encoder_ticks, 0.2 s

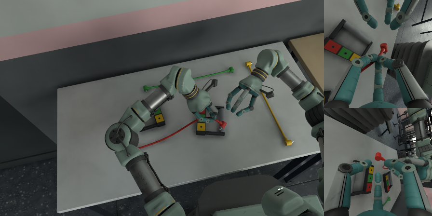R joints 77 26 -61 67 -90 126 112, 482 -62 161, -57 69 -46, 46 72 51, 34, tips 0 -26 146, 22 13 147, -22 13 147. L joints 93 29 -78 90 -89 102 -92, 466 31 159, -29 -50 -82, -47 -67 57, 0, tips 0 4 147, 9 -4 148, -8 -4 148. Torso joints 299. Base. Camera 29 237 1044, 50 -2 -86, -15 -99 -7
2927,2348,1355,2815,1019,3487,3327,34,0,-26,146,22,13,147,-22,13,147,3110,2383,1160,3071,1032,3207,997,0,0,4,147,9,-4,148,-8,-4,148,299,0,0,2048

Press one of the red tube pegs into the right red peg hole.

2882,2301,1347,2801,1047,3494,3312,35,0,-26,147,22,13,147,-22,13,147,3110,2382,1160,3071,1032,3207,997,0,0,-5,142,-6,3,140,6,3,140,299,0,0,2048
